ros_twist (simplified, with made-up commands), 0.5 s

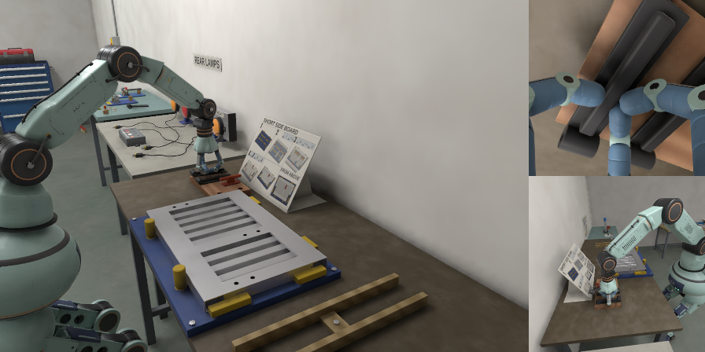R 570 46 809, 1 0 -100, -25 -97 0, 9, tips 0 -19 133, 8 7 130, -5 6 132. Base. Camera -241 -1129 1347, 64 68 -37, 72 -69 -1

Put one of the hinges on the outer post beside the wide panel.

twist: {linear: {x: -0.076, y: -0.054, z: 0.103}, angular: {x: 0.00, y: 0.00, z: 0.00}}
gripper: {position: 0.000}
thumb: {thumb_x: 0.000, thumb_y: -0.001, thumb_z: 0.000}
index: {index_x: -0.002, index_y: 0.000, index_z: -0.002}
middle: {middle_x: 0.003, middle_y: 0.002, middle_z: -0.003}
cmd_vel: {linear: {x: 0.000, y: 0.000}, angular: {z: 0.000}}
